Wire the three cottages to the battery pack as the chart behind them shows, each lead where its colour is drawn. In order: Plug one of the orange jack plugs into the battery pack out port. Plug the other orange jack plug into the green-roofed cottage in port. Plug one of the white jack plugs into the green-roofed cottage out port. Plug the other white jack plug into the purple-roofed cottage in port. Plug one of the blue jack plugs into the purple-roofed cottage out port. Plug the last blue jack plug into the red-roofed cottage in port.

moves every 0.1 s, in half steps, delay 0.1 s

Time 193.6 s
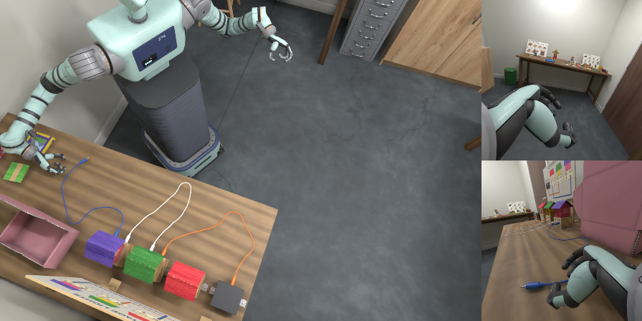C567 R320796369573564524531500405016t513519591i514560591m505536563e305765448 L541755468496553415400500505017t514481590i514440592m505463563e482784545

R519508508500494500500
R533514512500492500500e515518506
R544520515500492500500
R542520517500492500500
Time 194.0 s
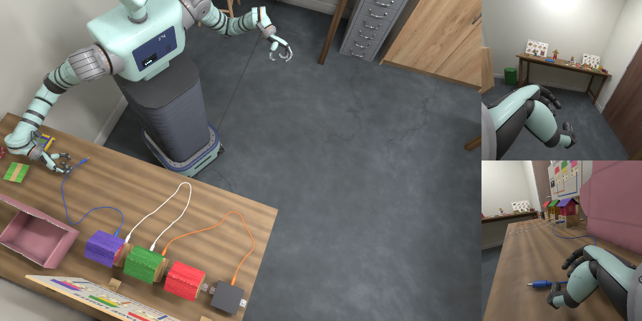C567 R325799371572564527535500406016t513519591i514560591m505536563e306767449 L541755468496553415400500505017t514481590i514440592m505463563e482784545

R535518514500492500500
R523518509
R515518506
R510516503
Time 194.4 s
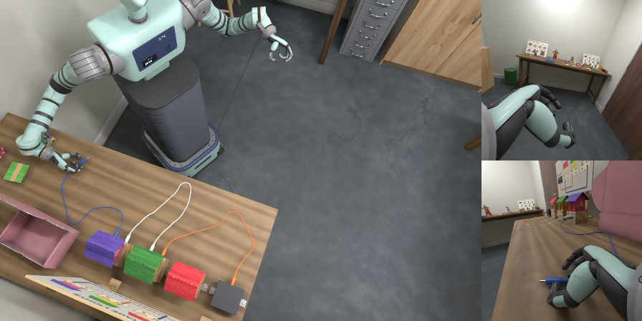C567 R332804374570564530539500408016t513519591i514560591m505536563e310770451 L541755468496553415400500505017t514481590i514440592m505463563e482784545

R506514503
R504508502
hold
R502504502
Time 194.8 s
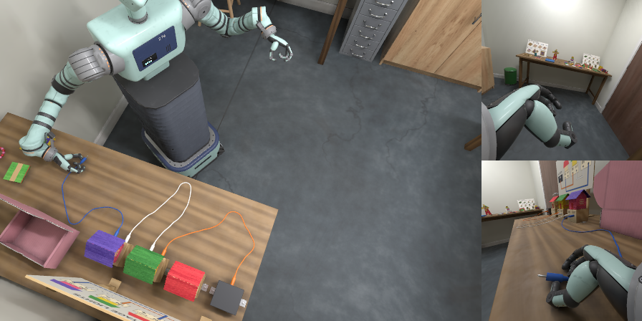C567 R333806374570564530539500408016t514519590i514560591m505536562e311772451 L541755468496553415400500505017t514481590i514440592m505463563e482784545

Ri500500501
Rt499500500m500501501
Rt499503500i500498501
Rt500505500i500495500m500500501
hold
Ri501495500
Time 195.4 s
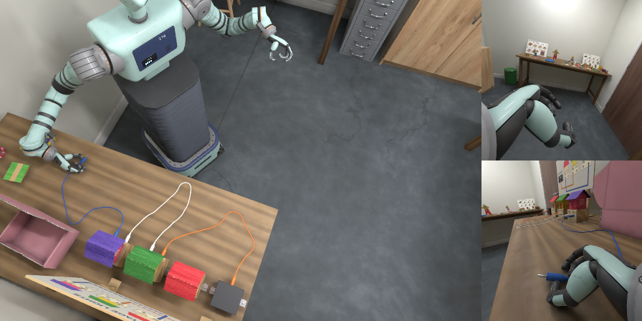C567 R333806374570565530539500408014t515521590i514558591m505537562e311772451 L541755468496553415400500505017t514481590i514440592m505463563e482784545

Rt499498500i500495500
hold
Ri500495500
hold
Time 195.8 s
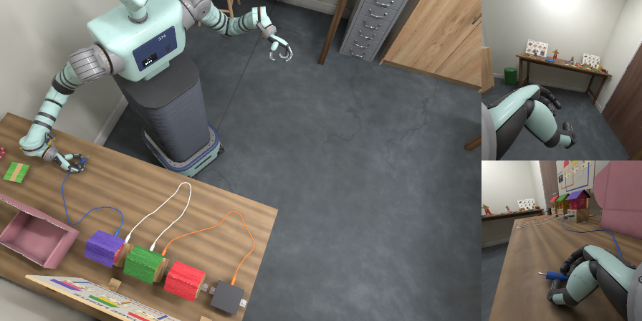C567 R333806374570565530539500408010t515522590i515553591m505536561e311772451 L541755468496553415400500505017t514481590i514440592m505463563e482784545

Ri501495500
Ri501495500
Ri501495500
Ri500495500
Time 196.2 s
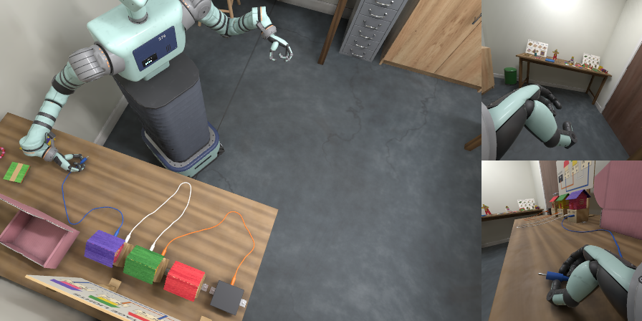C567 R333806374570565530539500408008t515521590i516547592m505536561e311772451 L541755468496553415400500505017t514481590i514440592m505463563e482784545

Ri500496499
Rt499500500i500499500
Rt500506499i501495497m500501500
Rt500511496i502490493m500500498
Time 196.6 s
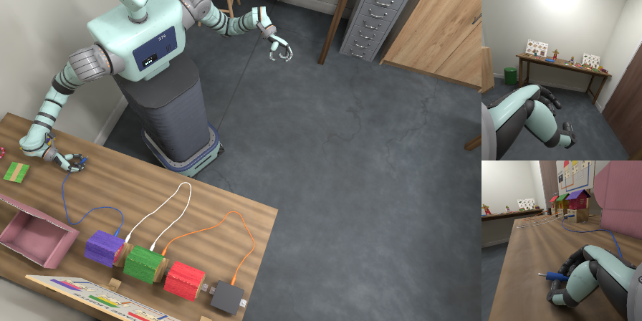C567 R333806374570565530539500408006t515521590i516544592m505536561e311772451 L541755468496553415400500505017t514481590i514440592m505463563e482784545

Rt501515494i503487491m500500497
R500496502t501515494i503486491
R500490502t501514493i503486491m500500497
R500482502t501513494i503487492
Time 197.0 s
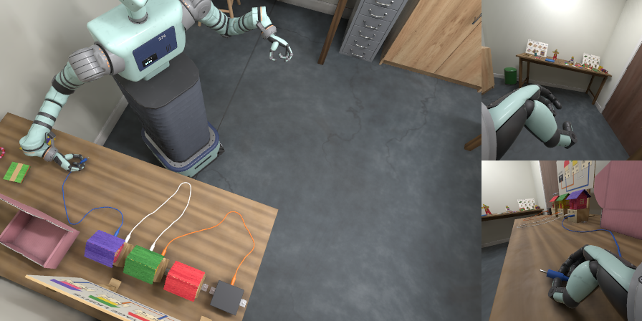C567 R333806374570565530539500408002t515525591i516543591m505537559e311772451 L541755468496553415400500505017t514481590i514440592m505463563e482784545

R500476502t500508496i502491495m500500497
R500466500t500506497i502492496
R500454500m500500498e488484503
R500444500t500507496i502491494m500500498e485480506
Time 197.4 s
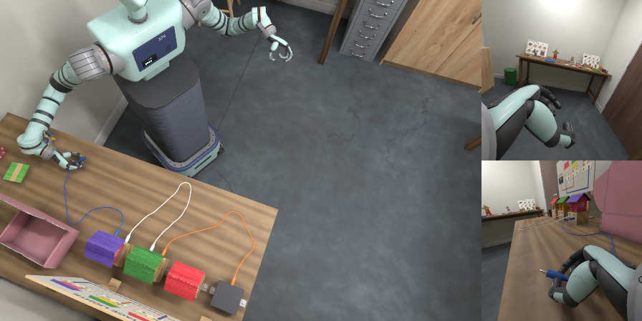C567 R333801374570564530539500408003t516525591i516544592m505537556e309769452 L541755468496553415400500505017t514481590i514440592m505463563e482784545

R500442500t500509495i502489493e479474504
R500454500t500510495i503488492m500501498e484478502
R500470500t500512494i503487491e490486501
R500482500t500510495i502488492e494492499
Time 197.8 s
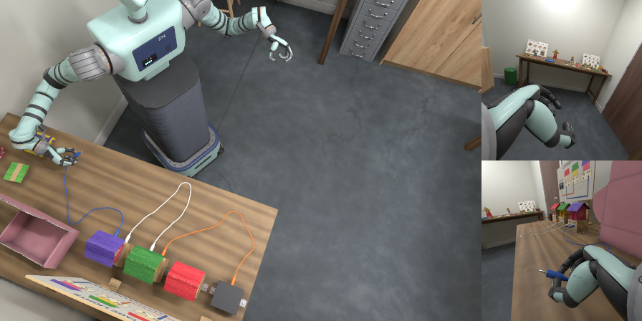C567 R333790374570565530539500408003t515525591i516544592m505537553e306764453 L541755468496553415400500505017t514481590i514440592m505463563e482784545

Rt500506497i502492495e498498500
hold
hold
R500510502t500509495i502489493
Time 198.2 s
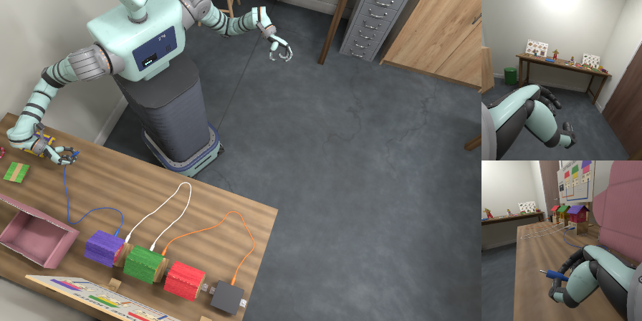C567 R333788374570564530539500408003t515525591i516544592m505538553e305763453 L541755468496553415400500505017t514481590i514440592m505463563e482784545

R500524502t501510495i503488492
R500536500t501511494
R500546500t501512494i503487491
R500550500
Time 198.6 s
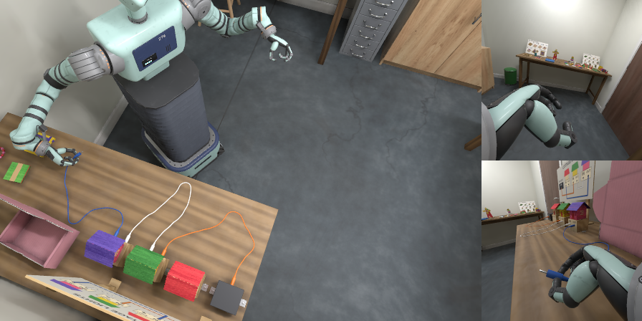C567 R333793374571564530539500408003t515525591i516544592m505538553e307766453 L541755468496553415400500505017t514481590i514440592m505463563e482784545

R500548500t501514492i504485489e521526492
R498538500t501516491i504483487e519524492
R498528500t501514493i503486490
R500514500t500505498i501495497
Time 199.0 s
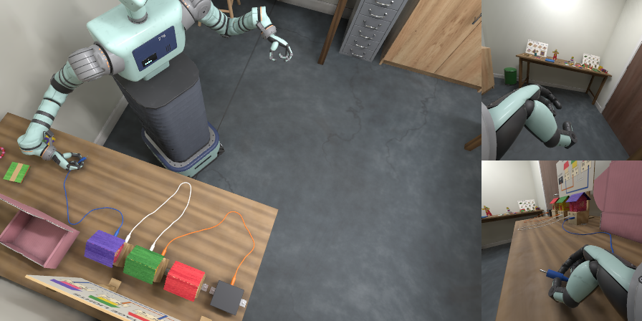C567 R333804374571564530539500408003t515525591i516543592m505538553e311771451 L541755468496553415400500505017t514481590i514440592m505463563e482784545

Rt500499500i500501500
Rt500498500i500501500
Rt500498500i500502500
Rt500497500i500502500
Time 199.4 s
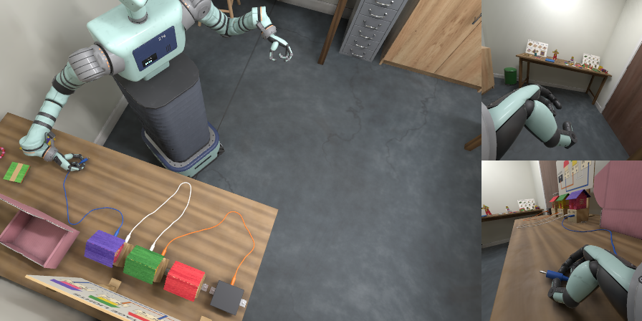C567 R333806374571564530539500408005t516524592i516545592m505538553e312772451 L541755468496553415400500505017t514481590i514440592m505463563e482784545

Rt499494501i499507500m500500502
Rt498489499i498517499m500499505
Rt497489499i497518498m500498506
Rt497491499i498515498m500499506
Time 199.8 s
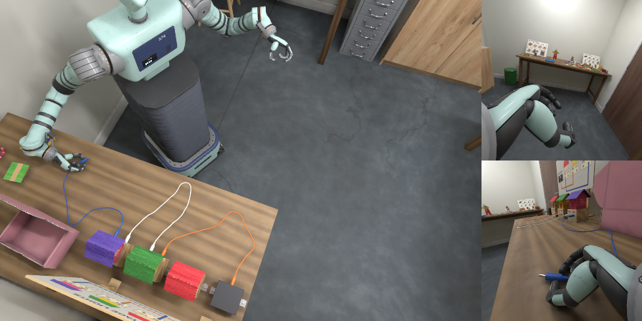C567 R333806374570564530539500408014t515518592i515552592m505537555e312772451 L541755468496553415400500505017t514481590i514440592m505463563e482784545

R500496500t498498499i499505499m500500506
R500488500t499504500i500497501
R496478500i500496501
R483472494t501504500i501496501
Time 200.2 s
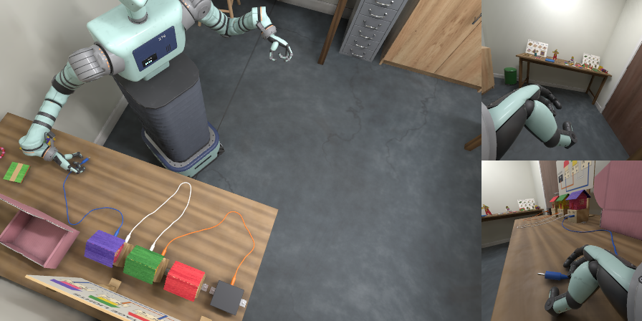C567 R333805374570564530539500408026t513512590i513564590m505536562e311771451 L541755468496553415400500505017t514481590i514440592m505463563e482784545

R469470486t501503500i500498500
R460470481
R456474481t500502500i500499500
R465480486t500502499i501496499m500500499
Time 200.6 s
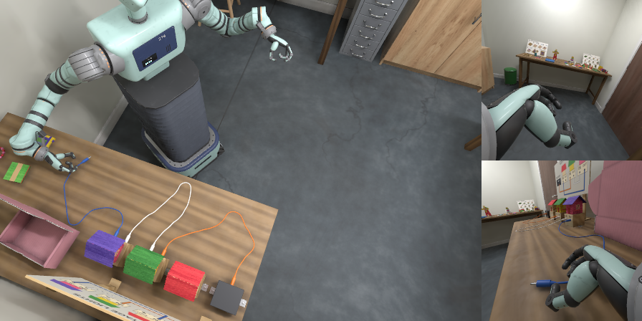C567 R327799371570564530539500408019t514517590i514560591m505536563e306767448 L541755468496553415400500505017t514481590i514440592m505463563e482784545

R477484491t501511497i502487496m500500498
R488490497t500502500i500498500m500500499
R496496500t500499501i499504501m500500501
hold
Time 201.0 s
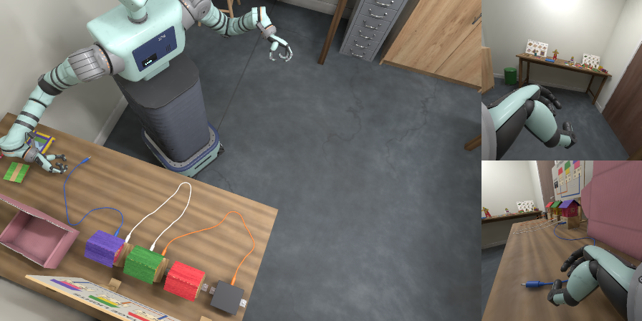C567 R321796369571564530539500408008t514523589i515552589m505536561e303764445 L541755468496553415400500505017t514481590i514440592m505463563e482784545

Rm500500501
hold
hold
R510502503500496500500
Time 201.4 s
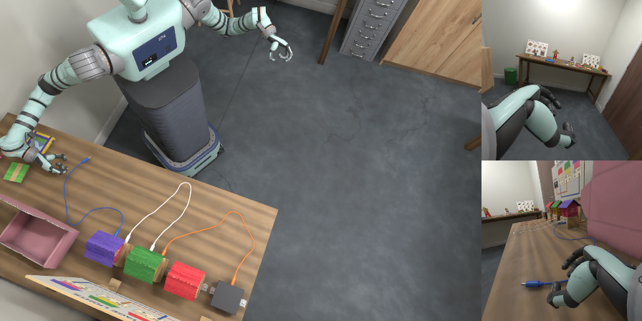C567 R321796369570564530539500408016t514519590i514559591m505536563e303764445 L541755468496553415400500505017t514481590i514440592m505463563e482784545

R523506509500492500500
R537512515500488500500
R546518520500486500500e515518506
R544518519500486500500e518520504
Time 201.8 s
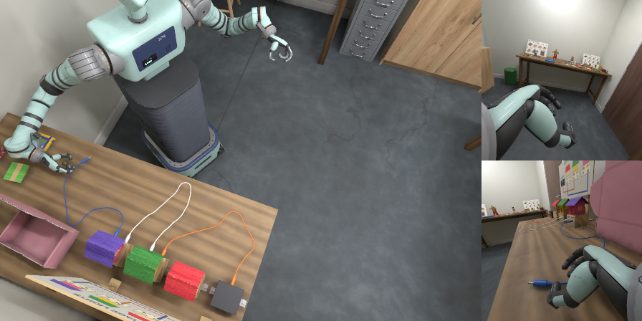C567 R327799372568564535546500411016t514519590i514559591m505536563e304765445 L541755468496553415400500505017t514481590i514440592m505463563e482784545

R536518517500488500500
R525518511500492500500
R515518508
R509516505
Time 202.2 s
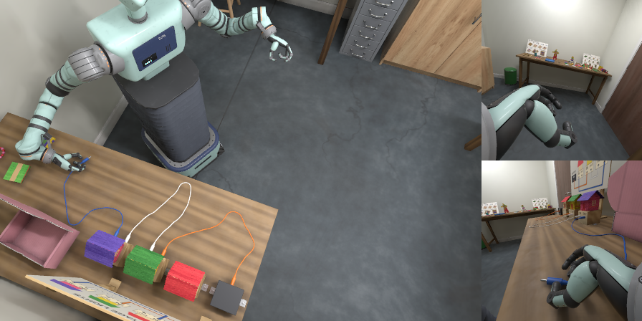C567 R334803375565564540552500415016t514519590i514559591m505536563e308769446 L541755468496553415400500505017t514481590i514440592m505463563e482784545

R506514503
R504508502
hold
hold
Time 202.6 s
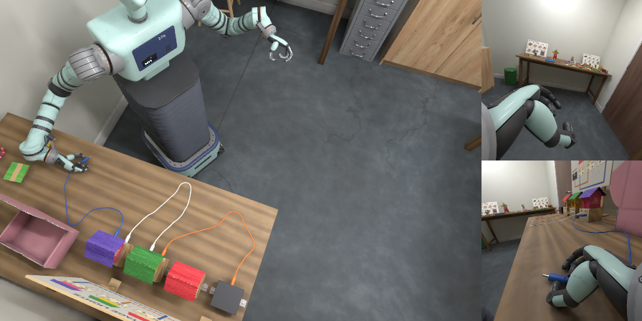C567 R336806375565564540552500415016t514519590i514559591m505536563e309770447 L541755468496553415400500505017t514481590i514440592m505463563e482783545

Rt500503500i500498501
Rt500505500i500496501
hold
Ri501495500
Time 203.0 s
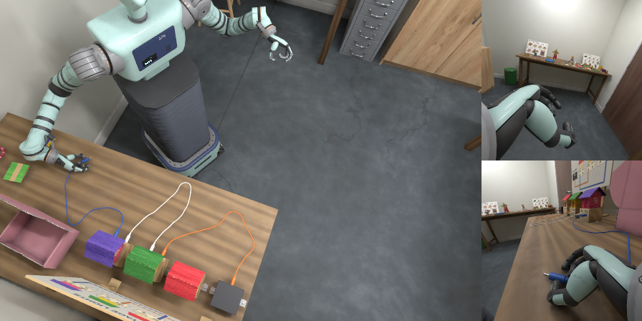C567 R336806375565564540552500415012t515522590i514557591m505536563e309771447 L541755468496553415400500505017t514481590i514440592m505463563e482784545

Rt499497500i500495500
Ri500495500
Ri500495500
Ri500495500
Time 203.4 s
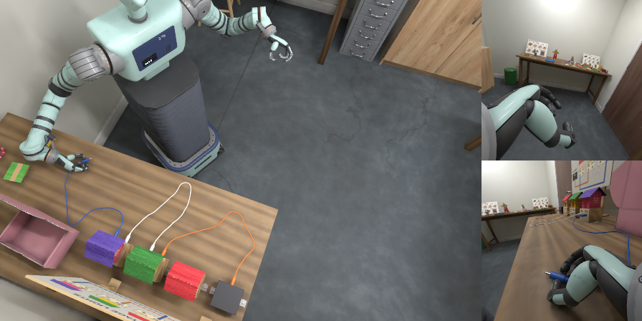C567 R336806375565564540552500415010t515521590i515552591m505536563e309771447 L541755468496553415400500505017t514481590i514440592m505463563e482784545

Ri500495500
Ri500495500
Ri500495500
Ri500495500
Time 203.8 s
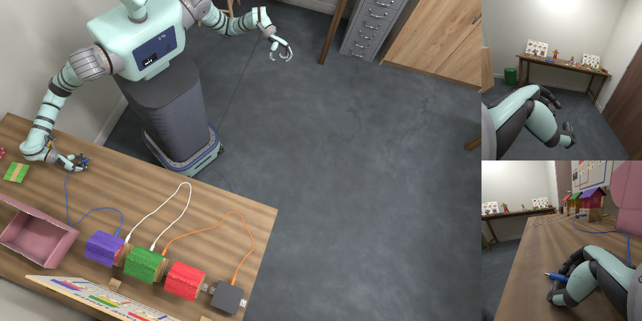C567 R336806375565564540552500415008t515521590i515547592m505536563e309771447 L541755468496553415400500505017t514481590i514440592m505463563e482784545

Rt500502500i501498499
Rt500509498i501493496m500500498
Rt501514495i503489492m500500497
Rt501514495i503489492
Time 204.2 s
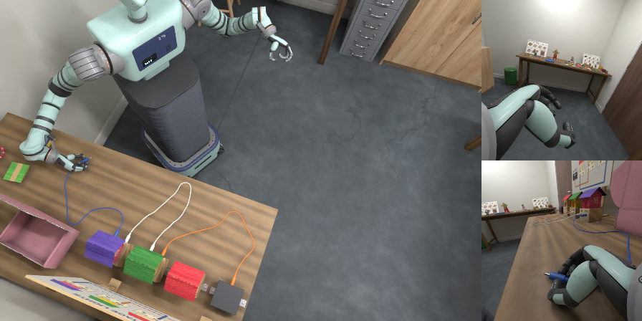C567 R336806375565565540552500415004t515524590i516543591m505537562e309771447 L541755468496553415400500505017t514481590i514440592m505463563e482784545

Rt501514494i503486491m500500497
R500492502
R500484502m500500497
R498478500t500512494i503487491m500500497
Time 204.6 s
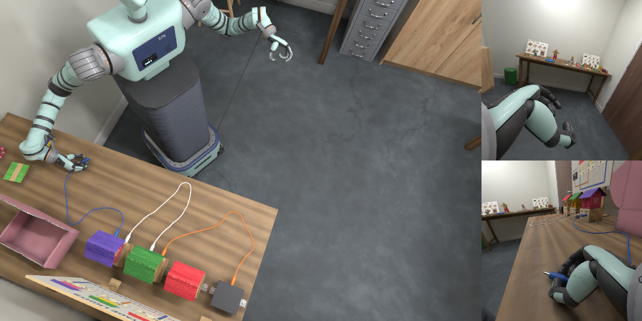C567 R336805376565564540552500415003t515525591i516544592m505537559e309770447 L541755468496553415400500505017t514481590i514440592m505463563e482784545

R498472500t500509495i502489492
R500456500m500500498
R500444500m500500498
R500452502m500500498
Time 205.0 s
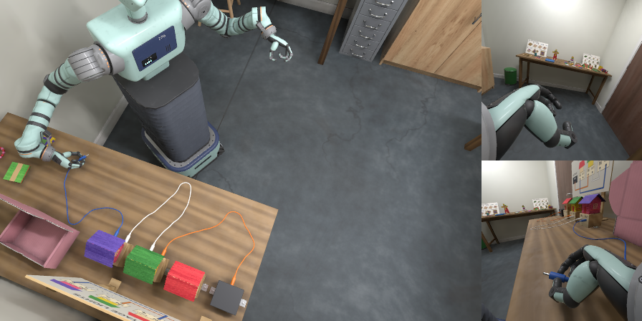C567 R336797375565565540552500415003t515525591i516544593m505538556e307767448 L541755468496553415400500505017t514481590i514440592m505463563e482784545

R500464502t500511494i502487490m500500498e492490501
R500480500t501512493i503486489m500500498
Rt501511494i502487490m500500498
R500496500t501507496i502491493
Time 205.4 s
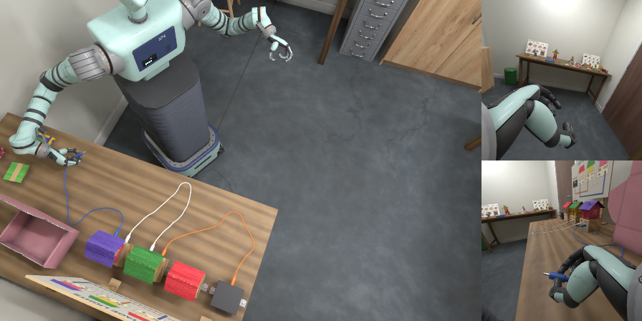C567 R336791376565565540552500415003t515525591i516544592m505538554e304764449 L541755468496553415400500505017t514481590i514440592m505463563e482784545

Rt500505497i501492495
hold
hold
hold
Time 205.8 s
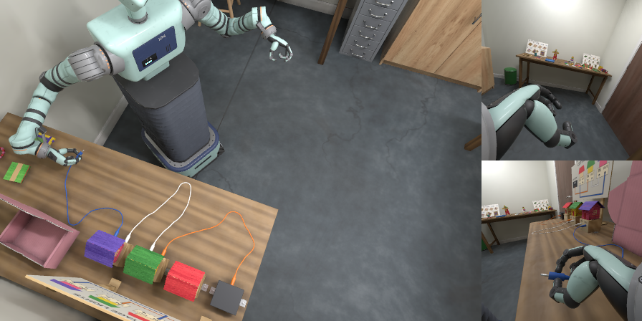C567 R336791376565564540552500415003t513525591i522544593m505538553e304764449 L541755468496553415400500505017t514481590i514440592m505463563e482784545

hold
R499496494500504500500
R497494488500510500500t503508495i496490492
R495492477500518500500t504509494i497489491
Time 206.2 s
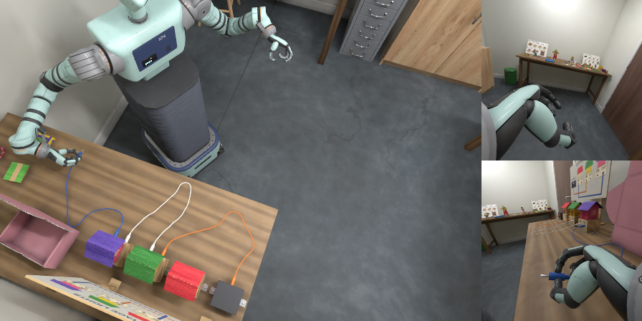C567 R335791374566564538550500413002t513525591i522543593m505538553e304764449 L541755468496553415400500505017t514481590i514440592m505463563e482784545

R492490467502528502500
R493488461502534502500t503510494i501487491
R491486457502536502500t502512493i503486490
R491486457502536502500t502515492i504484488
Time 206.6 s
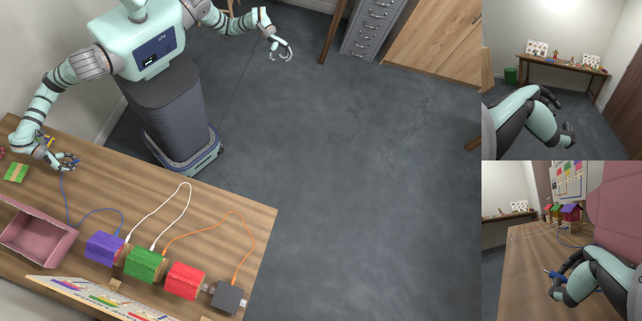C567 R334789366572565524530502405003t516526591i516544592m505538553e305766449 L541755468496553415400500505017t514481590i514440592m505463563e482784545

R493488457500536504500t502517490i505482486e514516500
R493488457500538504500t502519489i505481484e514518500
R493486457502538502500t502521487i505479482e512516497
R497486459502538502500e510512497
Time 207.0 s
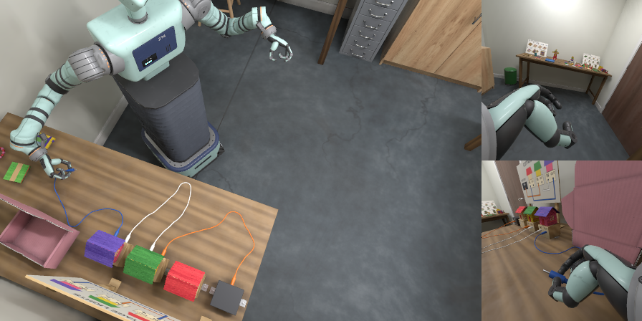C567 R332787355575566504503503400002t516526591i516544592m505538553e307768448 L541755468496553415400500505017t514481590i514440592m505463563e482784545

R499486460500538502500
R502488464500536502500t502521486i506479481
R508488467502536504500
R514488471502538504500e517520494
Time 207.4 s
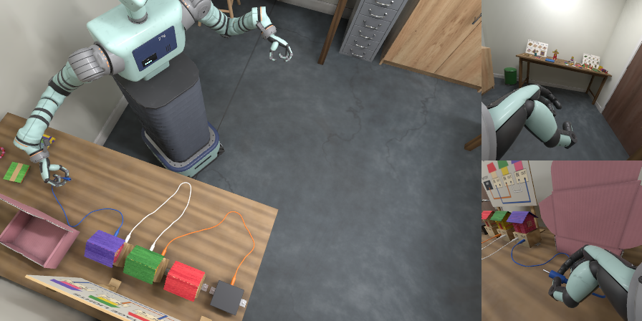C567 R332784346572568484475504403002t516526591i516544593m505538553e309770447 L541755468496553415400500505017t514481590i514440592m505463563e482784545

R517488474502538502500e525528491
R521488476500536502500e530532486
R525488481500536504500e537536480
R528490485502536504500e543540475
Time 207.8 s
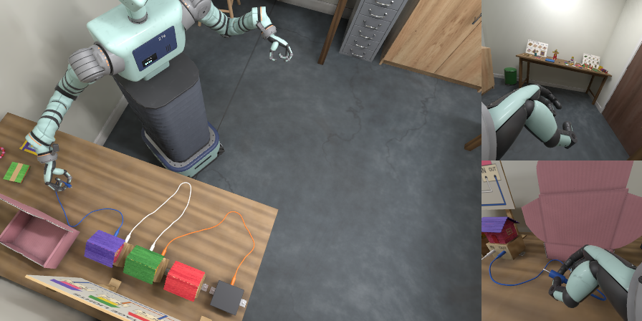C567 R336782340563569465448504414002t516527591i516544593m505538553e314776445 L541755468496553415400500505017t514481590i514440592m505463563e482784545

R534488486502538502500
R541488491502538502500
R545488495502536504500
R549490498502536504500
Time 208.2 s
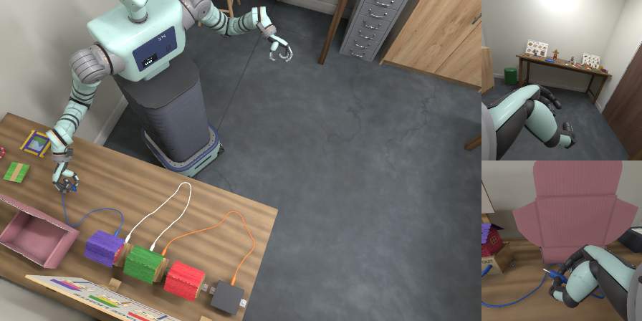C567 R343780336549571449426503433002t516527591i516544593m505538553e325785439 L541755468496553415400500505017t514481590i514440592m505463563e482784545

R550490500502536502500e564530457
R552490500504536502500e558522453
R552490502504536502500e563520449
R550490502502534502500e562516451
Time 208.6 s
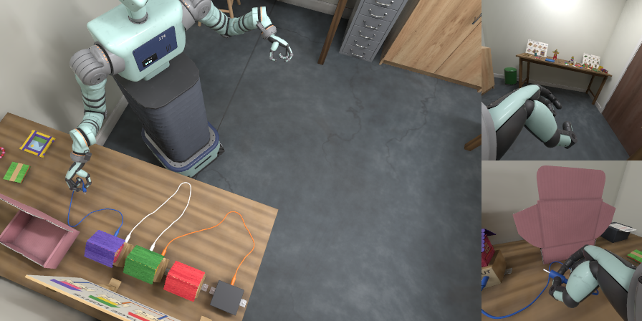C567 R354778336532572438410503456001t516527591i516544593m505538553e340792429 L541755468496553415400500505017t514481590i514440592m505463563e482784545

R544492499502530502500e562512455
R532494500502520502500e552508468
R518494500502512502500t501518488i505481483e538504483
R506496501502506500500t500514491i504483487m500501499e521500492
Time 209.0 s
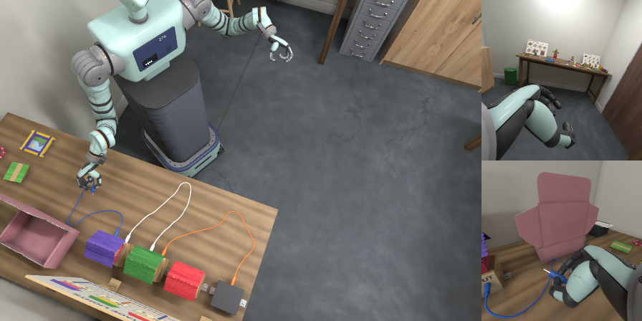C567 R362776336518573434403501475001t516527591i516544592m505538553e353795420 L541755468496553415400500505017t514481590i514440592m505463563e482784545

R500498502t499510494i503487491e504500498
Rt499508495i503489492
hold
hold
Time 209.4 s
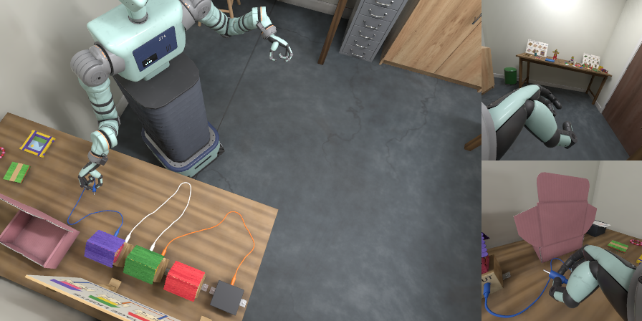C567 R363776336517573434403501477003t515526591i516544592m505538552e355795419 L541755468496553415400500505017t514481590i514440592m505463563e482784545

hold
hold
R496498502
hold
hold
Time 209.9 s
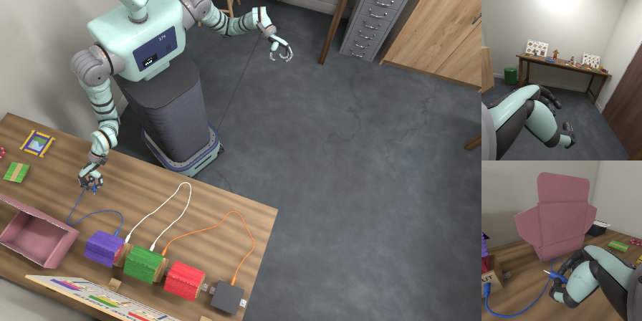C567 R363776336517573434403501477003t515526591i516544592m505538552e355795419 L541755468496553415400500505017t514481590i514440592m505463563e482784545

hold
B501501500
B505504499
B511508497
B517512494
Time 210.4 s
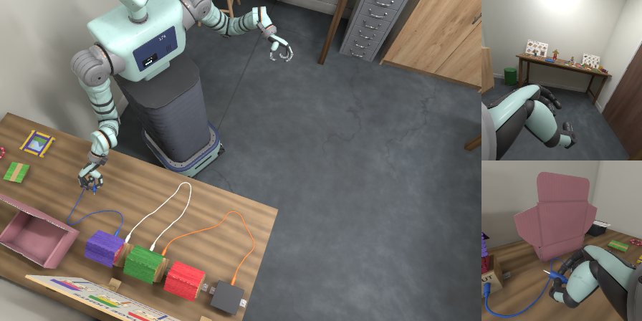C567 R363776336517573434403502477003t515526591i516544592m505538552e356795419 L542755467496553415400500505017t514481590i514440592m505463563e484784545

B523516493
B529520492
B534523490
B538526488
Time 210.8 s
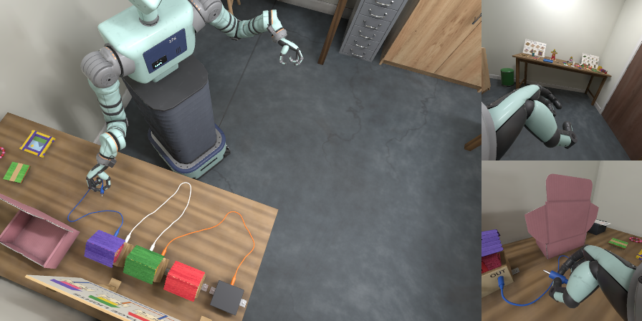C567 R372776334516573434402502479003t515526591i516544592m505538552e367795417 L553755462494553415400500507017t514481590i514440592m505463563e497784540

B542530487
B546532486
B549534484
B552536484
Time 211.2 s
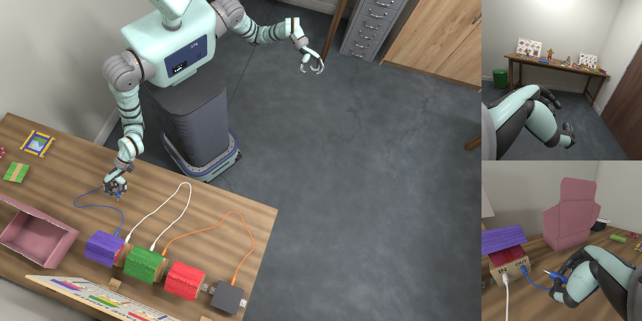C567 R388776330513573433402502483003t515526591i516544592m505538552e386795414 L575755450491553416401500511017t514481590i514440592m505463563e521784531

B555538484
B556539483
B557540482
B558540482
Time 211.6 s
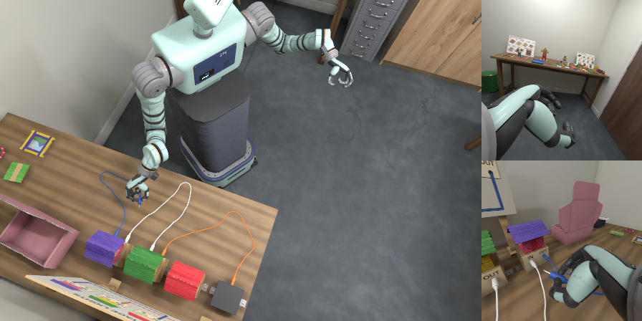C567 R409776324509573432401502488003t515526591i516544592m505538552e411795408 L602755434486553416401500516017t514481590i514440592m505463563e552784518

B558539482
R498498500 B556539483
B555538483
B553537483
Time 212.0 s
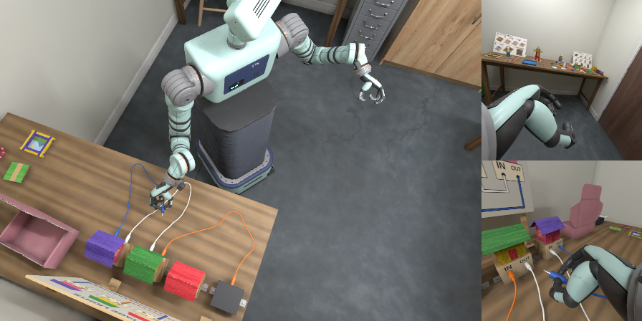C567 R431776316505573432400501493003t515526591i516544592m505538552e438795400 L630755416482553417402500522017t514481590i514440592m505463563e584784502

B550535485
B547532486
B543530487
B539528488
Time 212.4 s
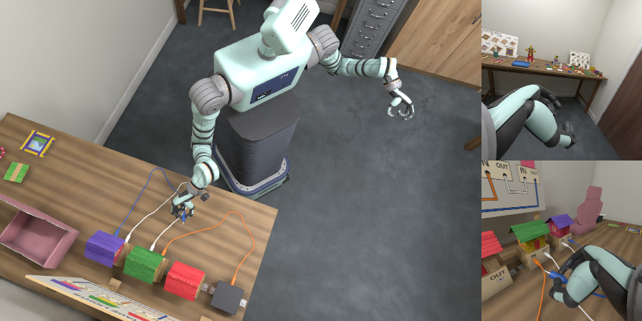C567 R450776308502573432400501498003t515526591i516544592m505538552e460795392 L653755398477553418404500526017t514481590i514440592m505463563e612784487

B535524489
B529520491
B524517493
B519513494
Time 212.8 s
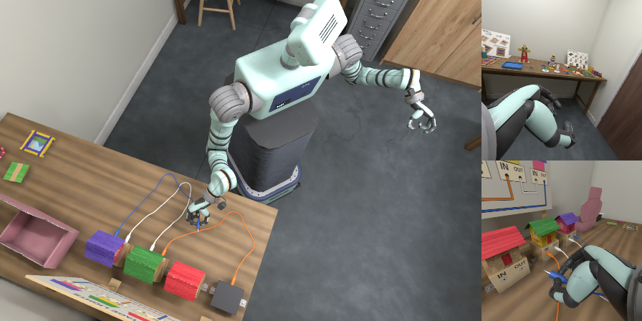C567 R463776302500573432400501502003t515526591i516544592m505538552e476795385 L669755385475553419404499530017t514481590i514440592m505463563e631784475

B513509496
B507505498
hold
hold
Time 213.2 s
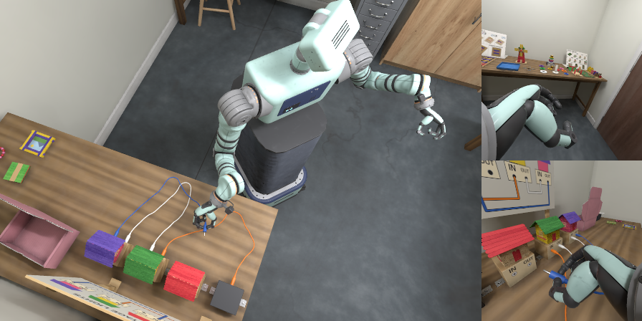C567 R468776300499573432400501503003t515526591i516544592m505538552e482795383 L675755380474553419405500531017t514481590i514440592m505463563e638784471

hold
hold
hold
hold
